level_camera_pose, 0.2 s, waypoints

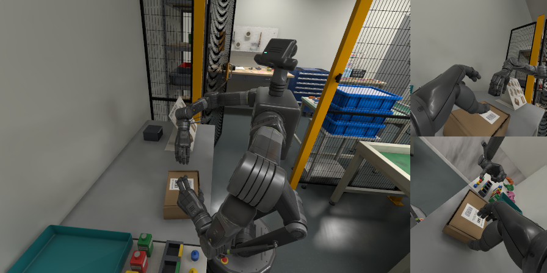R -66 557 755, 0 100 -7, 7 -7 -99, 69, tips 15 5 124, 21 89 125, 4 90 125, -13 88 122, -28 91 108. L -23 524 528, -7 26 96, 74 66 -13, 70, tips 15 -4 125, 24 -89 126, 7 -90 126, -10 -41 66, -22 -39 60. Base. Camera 1523, 3 49 87, 100 -5 0
R483639439500600493507493401069t500500500i500500500m500500500r500500500l500500500 L494631382493526596574566487070t500500500i500500500m500500500r500500500l500500500 B500500500

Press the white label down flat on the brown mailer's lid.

R479636451501599488507488401090t500490500i500509500m500510500r500512499l500507497 Ll501500500
